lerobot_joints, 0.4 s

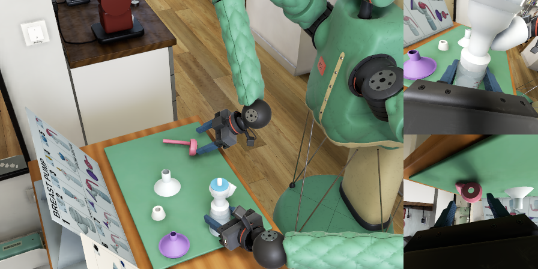R joints 133 -8 -126 120 -104 79 130, 624 136 69, 75 -31 -58, 21 95 -24, 72. L joints 58 91 -69 115 164 -41 91, 645 440 64, 39 -88 -27, -91 -40 -1, 54. Torso joints 475. Camera 854 1265 1041, -16 -76 -64, -97 22 -2
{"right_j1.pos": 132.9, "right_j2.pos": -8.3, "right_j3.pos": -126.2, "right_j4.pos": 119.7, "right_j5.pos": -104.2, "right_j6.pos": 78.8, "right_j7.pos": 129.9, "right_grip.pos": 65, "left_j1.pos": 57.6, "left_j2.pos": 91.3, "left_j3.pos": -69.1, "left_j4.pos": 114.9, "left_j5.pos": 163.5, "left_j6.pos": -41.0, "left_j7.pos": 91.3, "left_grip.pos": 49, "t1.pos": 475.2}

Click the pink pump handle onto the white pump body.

{"right_j1.pos": 127.9, "right_j2.pos": -7.1, "right_j3.pos": -126.7, "right_j4.pos": 118.6, "right_j5.pos": -108.2, "right_j6.pos": 81.6, "right_j7.pos": 130.0, "right_grip.pos": 65, "left_j1.pos": 57.6, "left_j2.pos": 91.3, "left_j3.pos": -69.1, "left_j4.pos": 114.9, "left_j5.pos": 163.6, "left_j6.pos": -41.0, "left_j7.pos": 91.2, "left_grip.pos": 40, "t1.pos": 475.4}
